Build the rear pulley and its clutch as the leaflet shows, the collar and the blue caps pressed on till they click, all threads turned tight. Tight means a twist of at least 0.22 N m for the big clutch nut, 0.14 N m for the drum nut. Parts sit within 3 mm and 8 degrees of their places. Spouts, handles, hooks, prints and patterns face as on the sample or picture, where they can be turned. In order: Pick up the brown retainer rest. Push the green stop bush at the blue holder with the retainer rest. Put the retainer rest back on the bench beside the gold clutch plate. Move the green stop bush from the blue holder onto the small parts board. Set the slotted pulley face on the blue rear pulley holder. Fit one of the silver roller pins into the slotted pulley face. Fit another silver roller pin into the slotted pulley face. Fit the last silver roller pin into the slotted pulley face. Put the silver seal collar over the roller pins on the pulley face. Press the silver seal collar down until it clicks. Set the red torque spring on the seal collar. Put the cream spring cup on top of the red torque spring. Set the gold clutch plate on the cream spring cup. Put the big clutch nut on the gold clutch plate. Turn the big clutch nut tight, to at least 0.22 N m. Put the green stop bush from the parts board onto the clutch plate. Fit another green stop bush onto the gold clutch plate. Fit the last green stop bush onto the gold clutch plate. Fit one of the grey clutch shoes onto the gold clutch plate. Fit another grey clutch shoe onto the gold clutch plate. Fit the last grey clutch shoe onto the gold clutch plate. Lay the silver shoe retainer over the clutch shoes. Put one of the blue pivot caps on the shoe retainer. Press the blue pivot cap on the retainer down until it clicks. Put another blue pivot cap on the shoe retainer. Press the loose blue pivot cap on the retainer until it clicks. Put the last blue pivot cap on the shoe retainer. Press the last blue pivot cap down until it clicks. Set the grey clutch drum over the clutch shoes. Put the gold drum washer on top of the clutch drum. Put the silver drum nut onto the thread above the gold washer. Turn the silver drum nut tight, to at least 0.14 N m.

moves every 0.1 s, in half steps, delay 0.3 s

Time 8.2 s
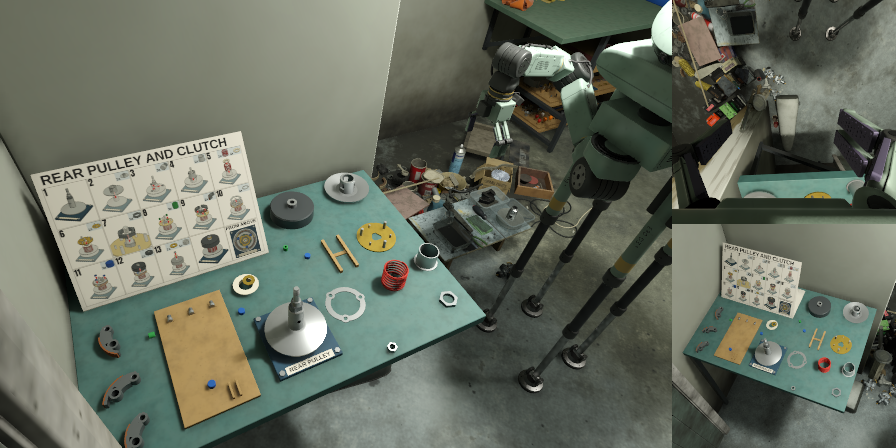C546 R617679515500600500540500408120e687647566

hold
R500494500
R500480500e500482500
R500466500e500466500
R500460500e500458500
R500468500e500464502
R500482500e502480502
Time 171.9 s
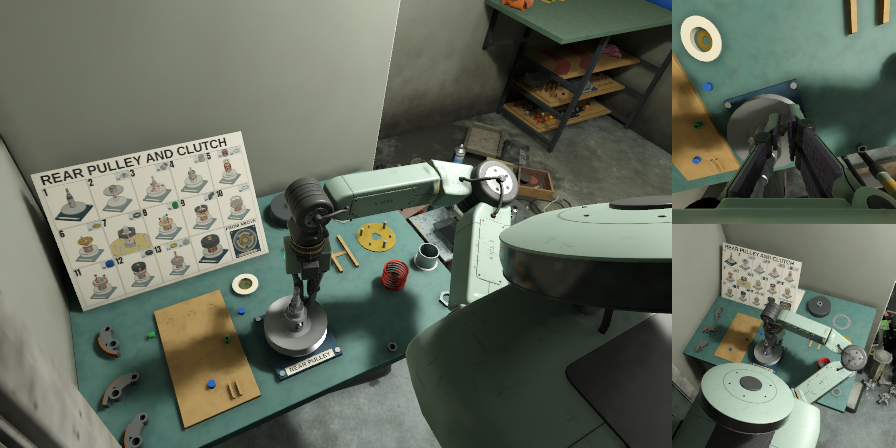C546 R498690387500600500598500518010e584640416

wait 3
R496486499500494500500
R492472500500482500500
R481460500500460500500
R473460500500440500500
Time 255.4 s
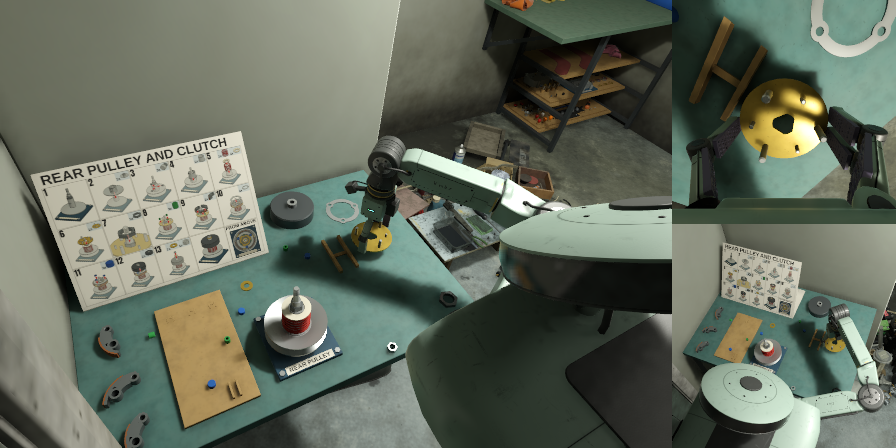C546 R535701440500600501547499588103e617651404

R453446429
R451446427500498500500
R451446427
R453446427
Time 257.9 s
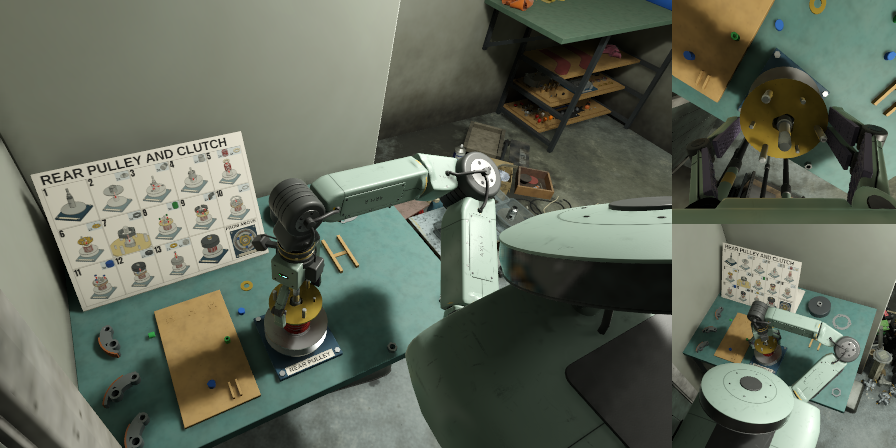C546 R494682376500600500544499590103e573635416

R500502500
R502504501
R502506501
R502510501498500499500
R500512500
R500510500
R500510500
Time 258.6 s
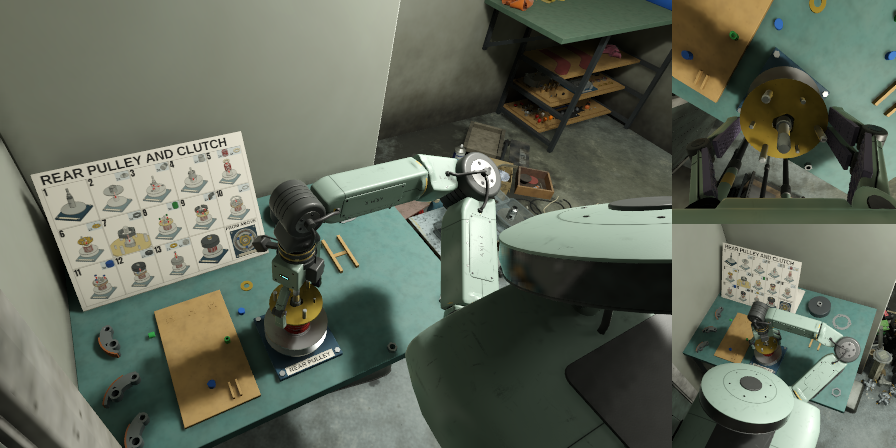C546 R494683376500600500544500590103e574636416

R500510500
hold
R500500500
hold
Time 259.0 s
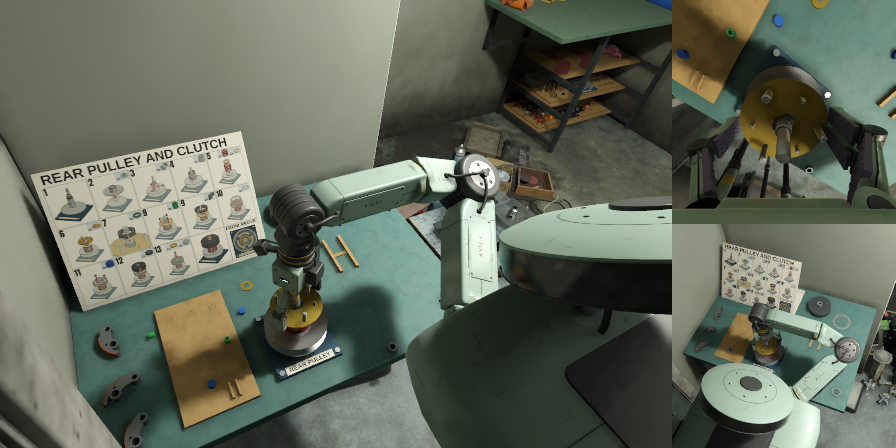C546 R494686376501600500544500590103e574638416

hold
R500500500500500500511
hold
hold
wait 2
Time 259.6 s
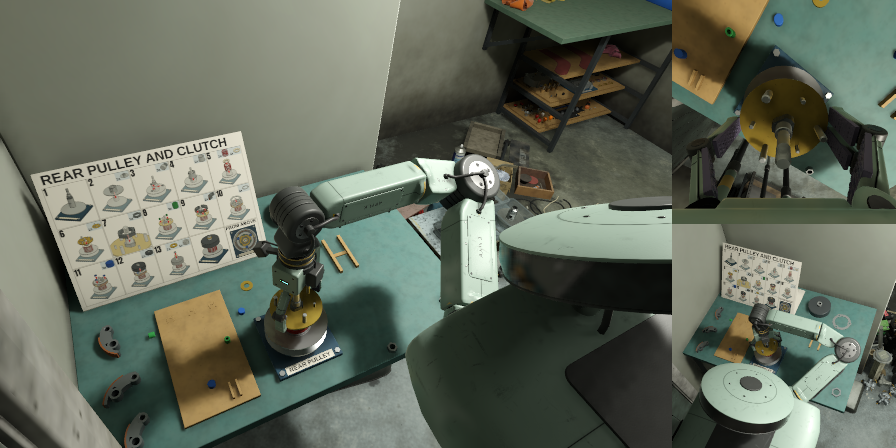C546 R494686376500600500544500590105e574638416

hold
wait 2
R500488500
R500472500
R500448500
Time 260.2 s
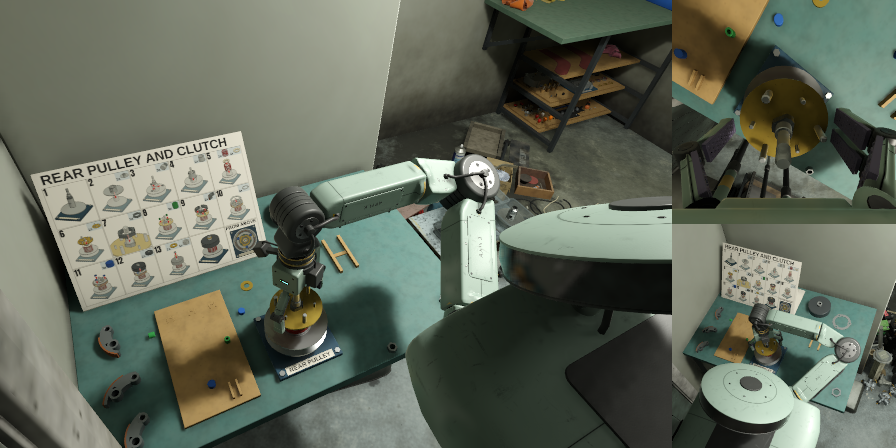C546 R494686376500600500544500590114e574638416

R502430501
R513426504500498500500
R531434509500494500460
R555462519500488500460
